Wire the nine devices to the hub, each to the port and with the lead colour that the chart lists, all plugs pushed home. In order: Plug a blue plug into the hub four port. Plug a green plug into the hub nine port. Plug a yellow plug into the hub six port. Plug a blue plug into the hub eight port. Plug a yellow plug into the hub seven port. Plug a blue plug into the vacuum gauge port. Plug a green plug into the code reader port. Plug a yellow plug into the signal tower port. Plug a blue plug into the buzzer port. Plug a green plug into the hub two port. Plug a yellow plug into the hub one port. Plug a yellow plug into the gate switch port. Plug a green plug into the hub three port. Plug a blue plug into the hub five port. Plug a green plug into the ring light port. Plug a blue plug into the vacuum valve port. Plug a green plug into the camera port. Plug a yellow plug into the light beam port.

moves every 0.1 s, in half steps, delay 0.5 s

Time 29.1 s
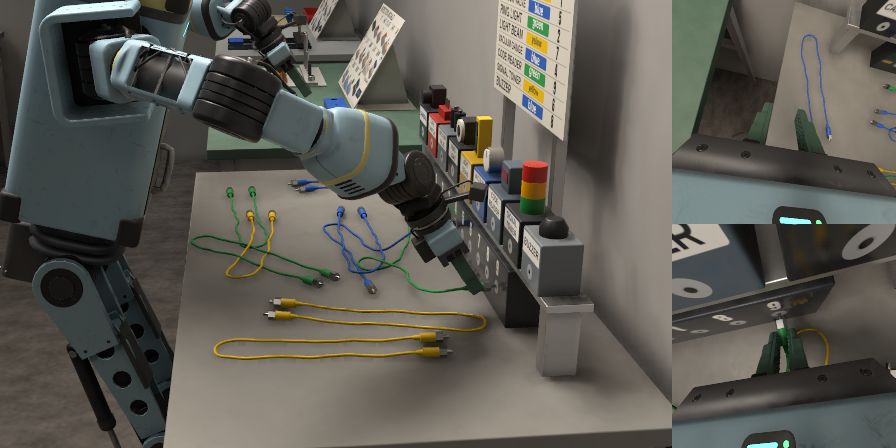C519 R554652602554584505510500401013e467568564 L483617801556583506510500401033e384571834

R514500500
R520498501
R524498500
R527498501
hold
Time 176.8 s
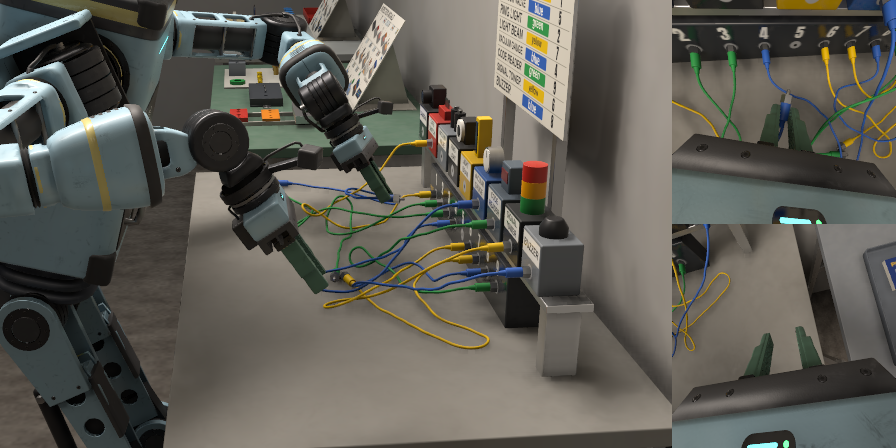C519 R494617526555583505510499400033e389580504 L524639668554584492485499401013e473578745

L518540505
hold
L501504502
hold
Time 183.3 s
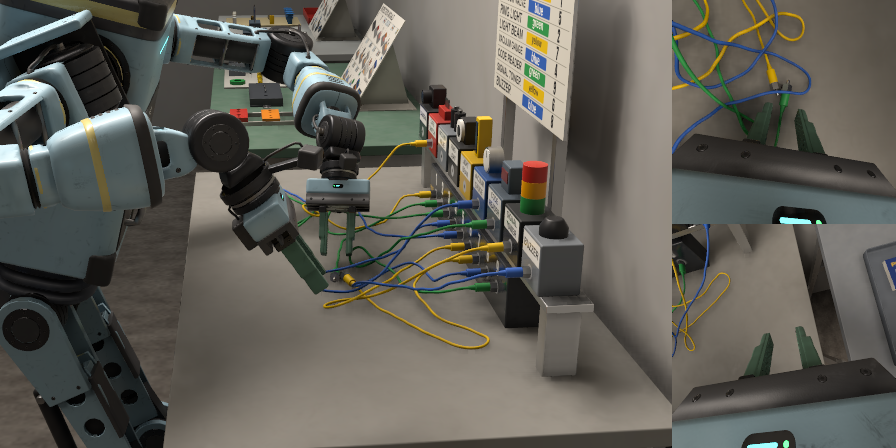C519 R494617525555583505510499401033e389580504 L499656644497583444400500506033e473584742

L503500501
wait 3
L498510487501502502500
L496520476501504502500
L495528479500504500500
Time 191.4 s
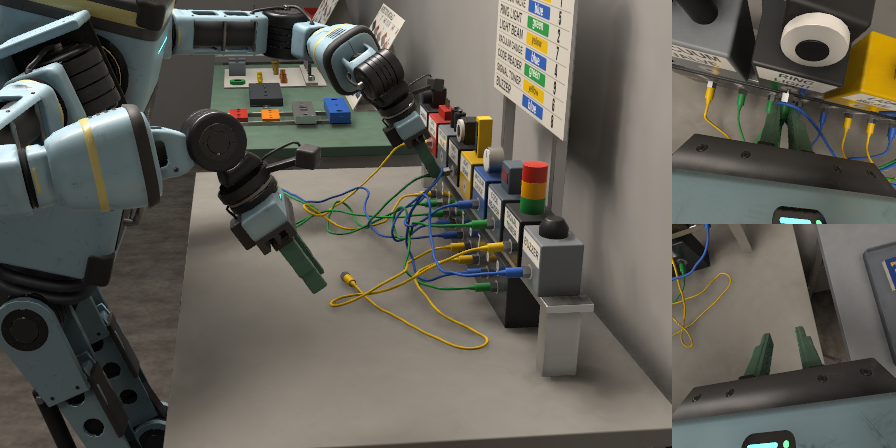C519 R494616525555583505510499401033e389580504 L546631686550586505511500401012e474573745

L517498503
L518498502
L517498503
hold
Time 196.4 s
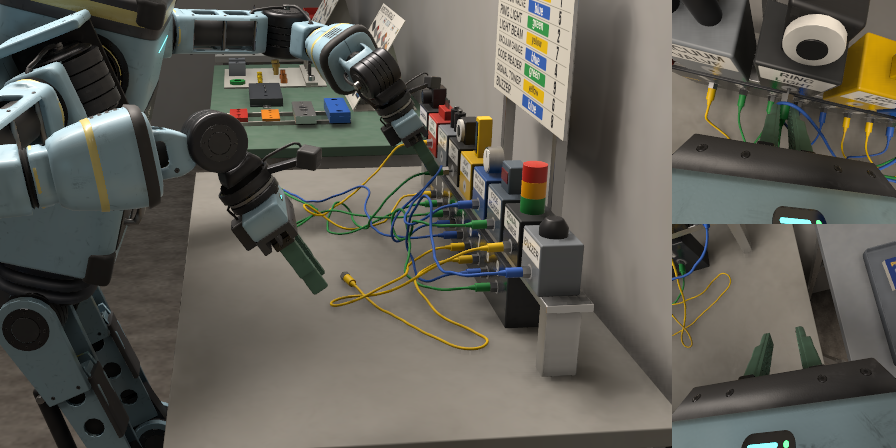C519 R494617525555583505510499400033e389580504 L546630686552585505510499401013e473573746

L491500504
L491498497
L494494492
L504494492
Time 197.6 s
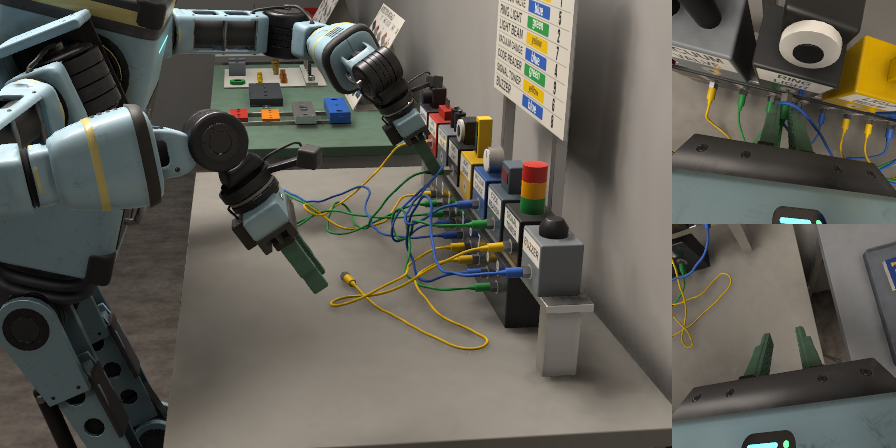C519 R494616526555583505510499401033e389580504 L546629685551586506512500401013e474573744

L489500502
L494500509
L502498511
L510500508
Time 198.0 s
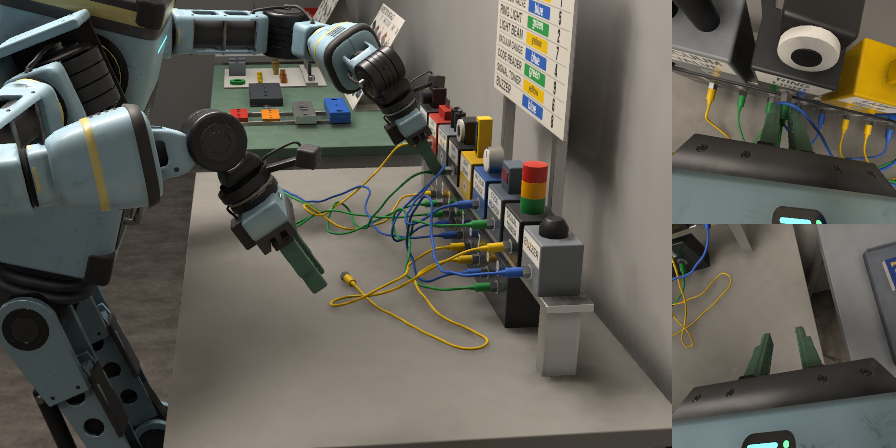C519 R494616526555583505510499401033e389580504 L547629685550586506512500401013e474573744

L516500509
L517500508
L517500508
hold
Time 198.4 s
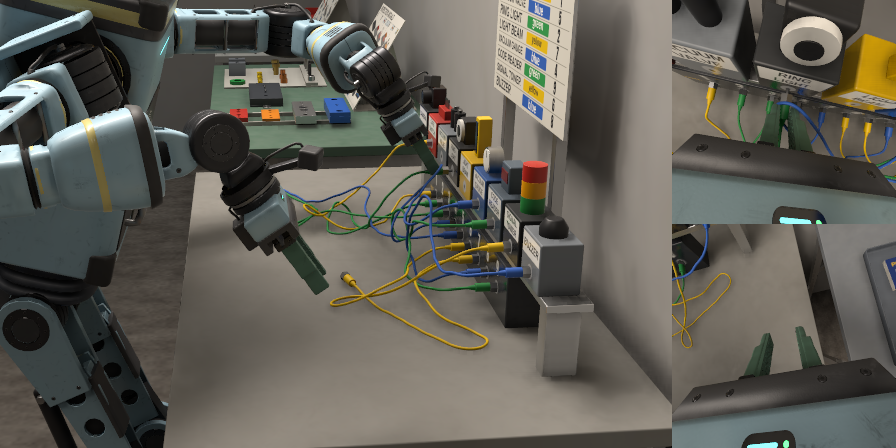C519 R494617525555583505510500400033e389580504 L545629686552585505510500401013e473572746

hold
L499502506
L489502505
L486502505
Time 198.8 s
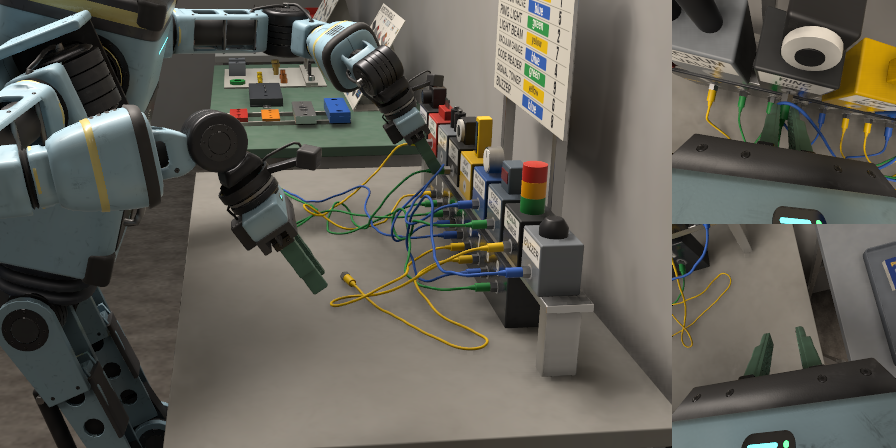C519 R494617525555583505510499400033e389580504 L546629686551586505510499401013e473572746

hold
hold
hold
L502500499
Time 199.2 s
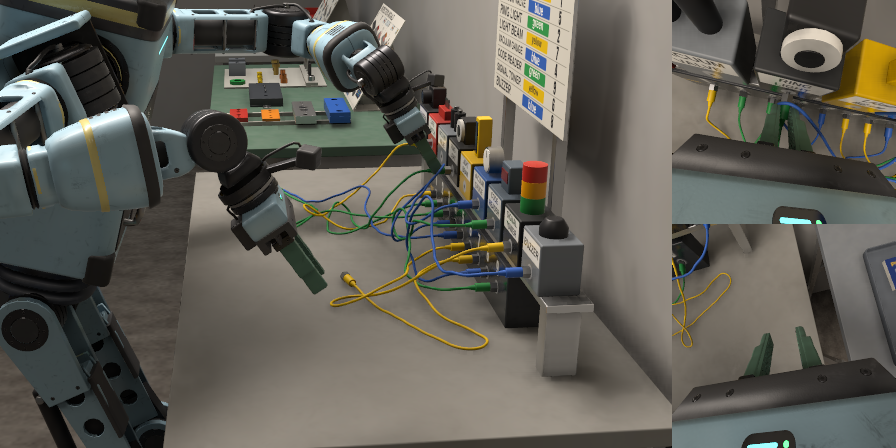C519 R494617525555583505510499400033e389580504 L547629686552586505510499401013e473572746

L493500497501504502500
L471506489501512504500
L448514480500520510500
L432522471501528519500
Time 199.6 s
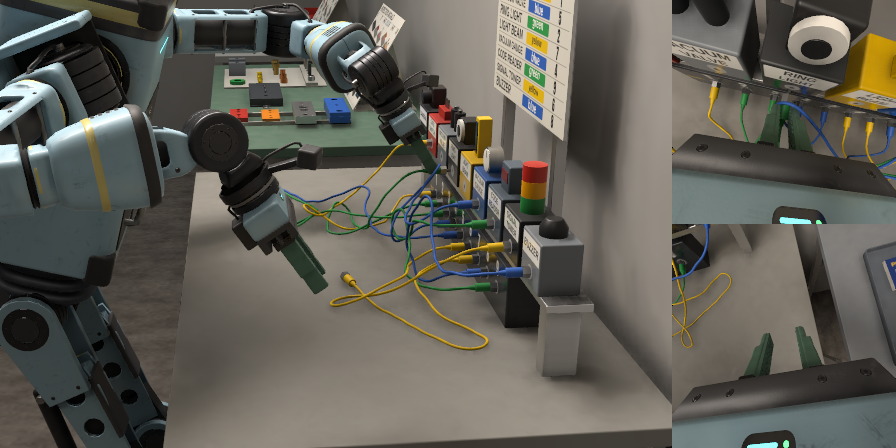C519 R494617526555583505510499401033e389580504 L545629687552585505511500401013e473573747

L427526463502534528500
L426534456505536535500e508500483
L433540451506536542500
L445544450510534544500
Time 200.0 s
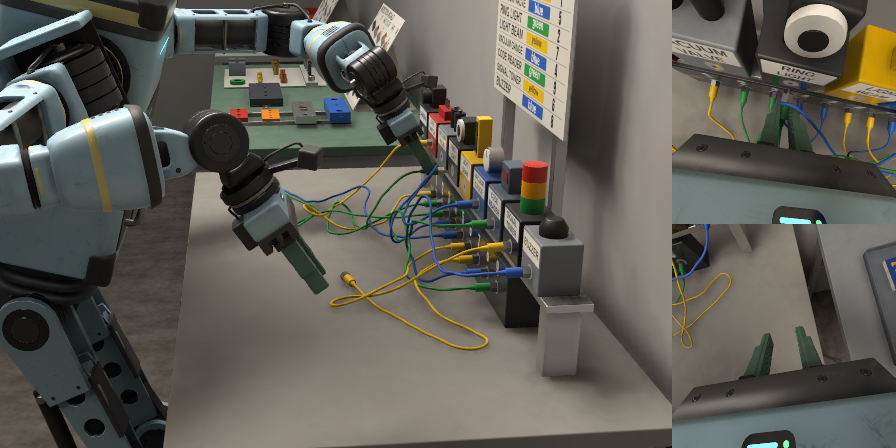C519 R494617525555583505510499401033e389580504 L542630686551586504507500400013e472573748

L450548452514532546500
L451544453517532546500
L449542460520530544500
L436540473521530539500
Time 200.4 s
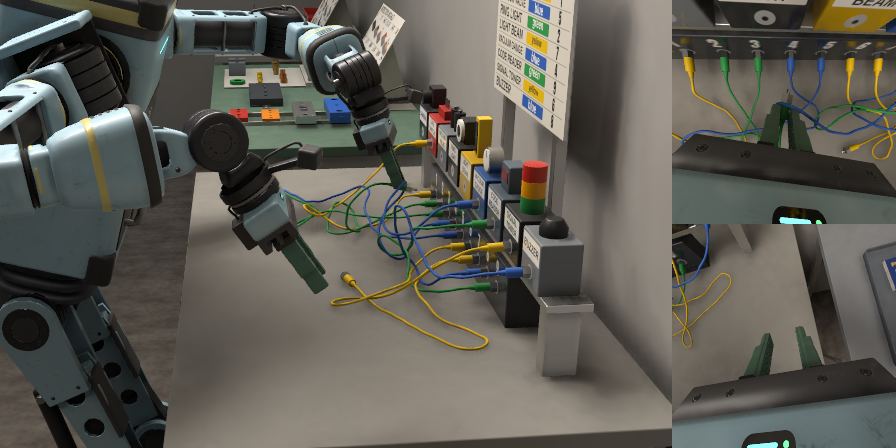C519 R494617526555583505510499401033e389580504 L527636678533594495483501401013e472574748

L423536487520528533500
L418526507516522523500
L422514521510516515500
L438508525506510508500
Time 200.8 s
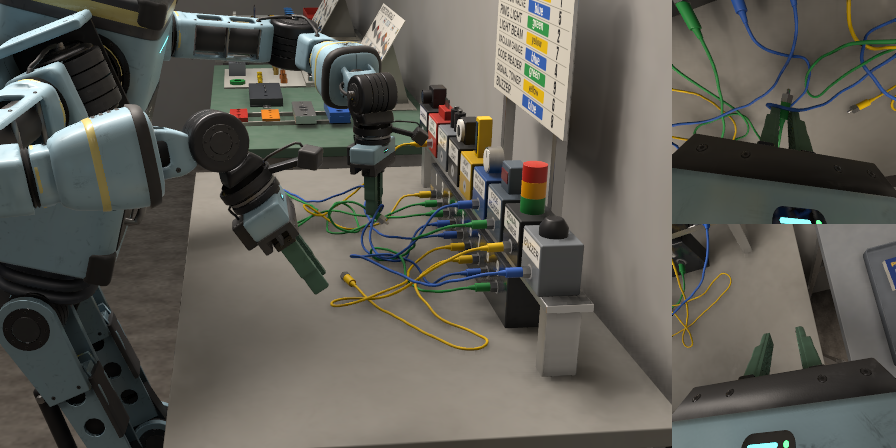C519 R494617525555583505510499400033e389580504 L515645667498600501459500409013e478577733

L455504519502506503500
L478502510
hold
hold
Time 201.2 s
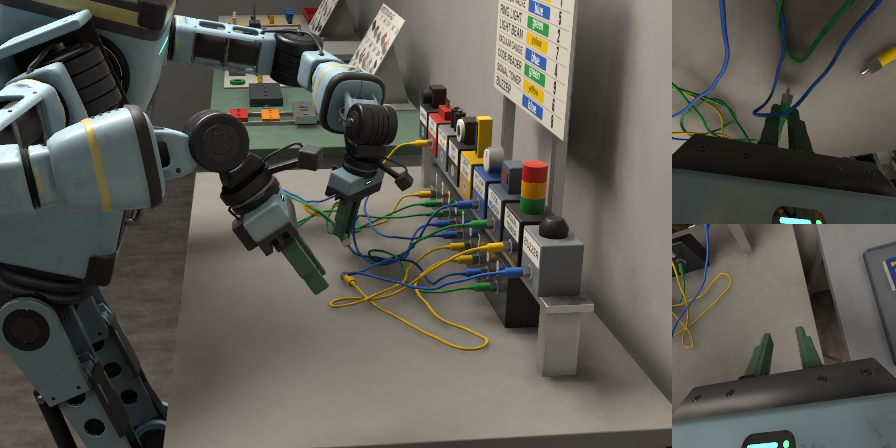C519 R494617525555583505510499401033e389580504 L499653664476595518441500419013e479582722

hold
hold
hold
hold
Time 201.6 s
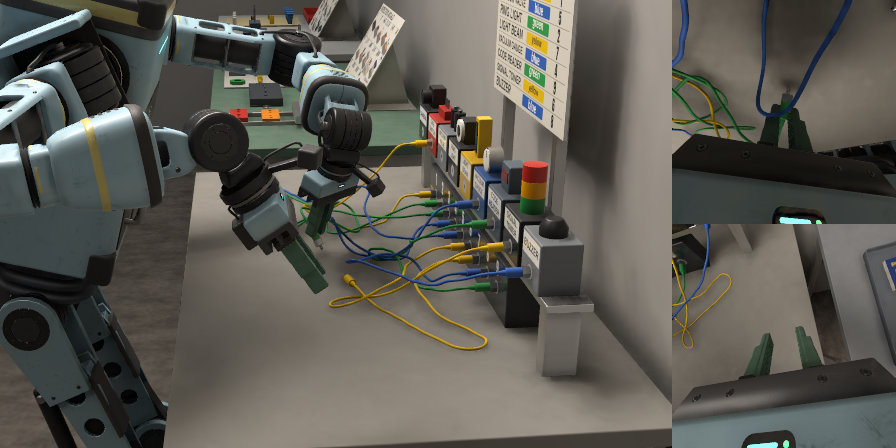C519 R494617525555583505510499401033e389580504 L489654668474594522437500422013e478583727

hold
hold
hold
hold
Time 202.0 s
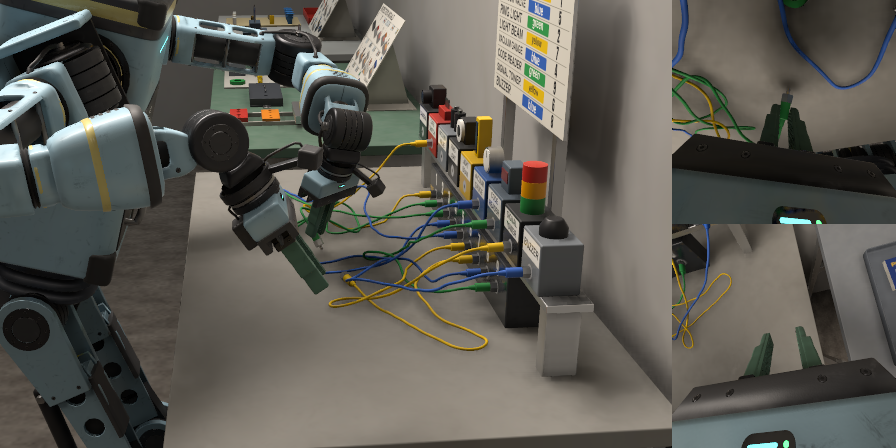C519 R494617525555583505510499400033e389580504 L489654668473594522437500422013e478583727

L500500500498500497500
L503500501488500486500
L504498502479500473500
L505498504470500463500
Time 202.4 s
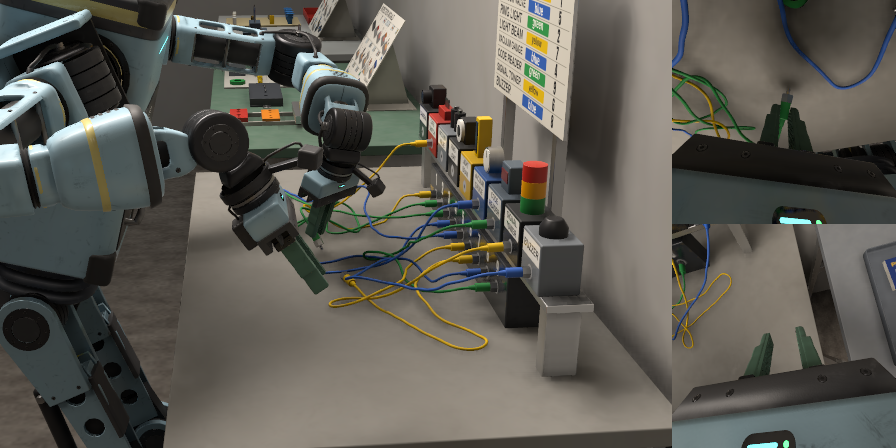C519 R494617525555583505510499401033e389580504 L489654668473594522437500422013e478583727

L507498503465500456500
L507498503461500454500
L507498503461500454500
L507500503461498454500
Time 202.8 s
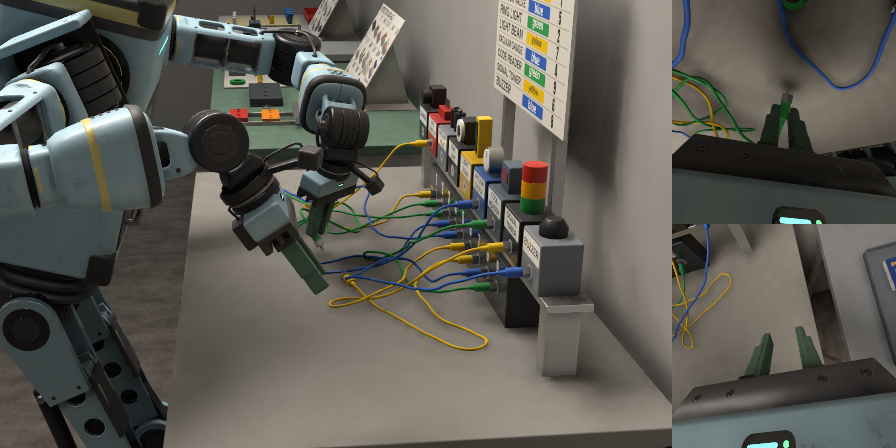C519 R494617525555583505510500401033e389580504 L489654668478596518437500422013e478583729

L508504502464498454500
L507518503471500464500
L507532503480500475500e463540530
L506524501491500487500
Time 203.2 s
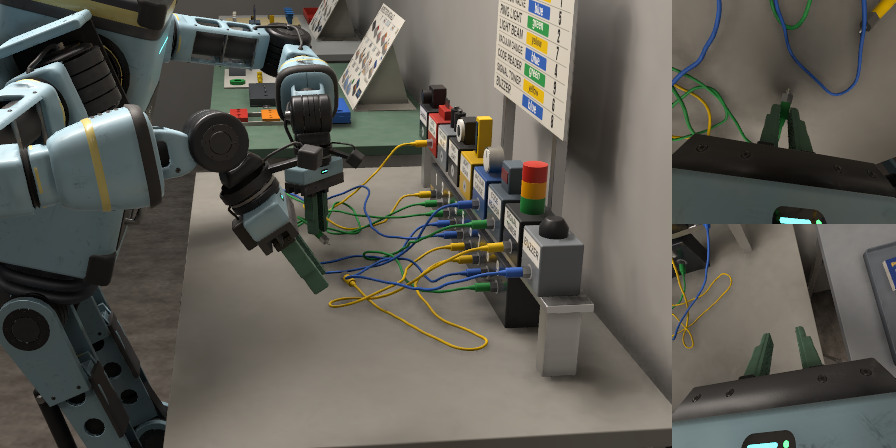C519 R494617525555583505510500401033e389580504 L491654669509599493437501423013e472583747

L503510501
hold
L500500500500500500500
L500500500
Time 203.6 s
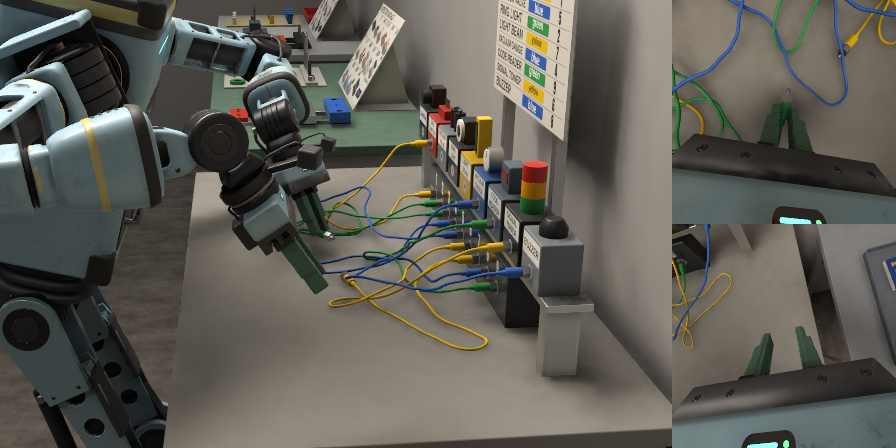C519 R494617526555583505510500401033e389580504 L492655669539587469437500422013e460591761

L500504500
L500510500
L500512500
L501512502
L501512502
